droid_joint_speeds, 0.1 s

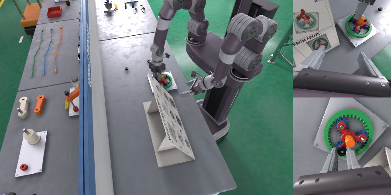R joints -4 20 34 110 1 15 -18, 372 -167 66, 1 0 -100, -35 94 0, 26. L joints 0 -3 59 123 118 45 1, 315 49 113, 33 -62 -71, -88 -47 0, 90. Torso joints 701. Base. Camera 872 593 974, -30 -56 -77, -85 52 -4

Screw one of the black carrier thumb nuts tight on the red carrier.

[0.00, 0.00, 0.00, 0.00, -0.04, 0.00, 1.98, 0.78, -0.01, 0.00, 0.00, 0.00, 0.01, 0.00, 0.00, 0.04, 0.000, 0.000, 0.000, 0.00]
